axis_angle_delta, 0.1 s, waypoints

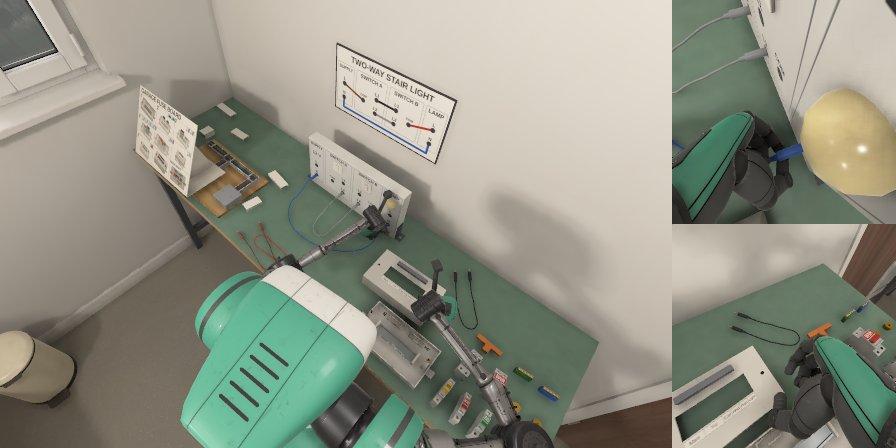R 459 -101 175, 24 45 -86, 57 -78 -26, 14, tips 18 27 107, 17 68 108, 6 44 74, -10 40 66, -21 39 59. L 648 192 42, 43 -47 -77, -5 -86 50, 0, tips 16 -42 106, 19 -50 108, 7 -45 62, -10 -43 56, -22 -41 51. Base. Camera -70 -167 1146, 46 38 -80, 66 -75 2

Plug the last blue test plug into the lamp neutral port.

right position: 0.0 0.1 0.0; gripper: 1.5; thumb: 0.0 -0.1 0.1; index: 0.0 0.0 0.0; middle: 0.0 0.0 -0.1; ring: 0.0 0.0 -0.1; little: 0.0 0.0 0.0
left position: -0.1 0.1 0.1; rotation: -0.12 -0.85 0.52 0.1; gripper: 0.2; thumb: 0.1 1.1 0.1; index: -0.2 -1.4 -0.1; middle: 0.0 0.3 0.9; ring: 0.0 0.2 0.8; little: 0.1 0.2 0.6
base: 0.0 -0.1 0.0
